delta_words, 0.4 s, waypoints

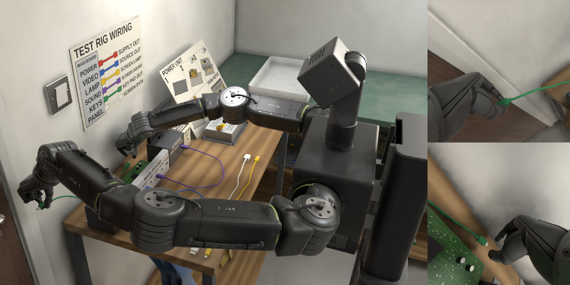R -292 801 1209, 11 94 34, -93 -2 36, 11, tips 13 21 104, 13 54 105, 5 37 62, -8 34 55, -18 33 50. L -423 674 798, -2 100 4, 94 3 -34, 3, tips 11 -27 104, 14 -47 106, 6 -38 52, -9 -36 47, -18 -35 43. Base. Camera 851, 0 53 85, 100 -1 0

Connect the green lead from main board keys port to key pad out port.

R left 2 down 3 away 1 tipaway 0 close 1t500500500i499502500m501500500r500500501l500500501 L right 0 close 3t504486496i503514494m500500500r500501500l500500500 B500500500
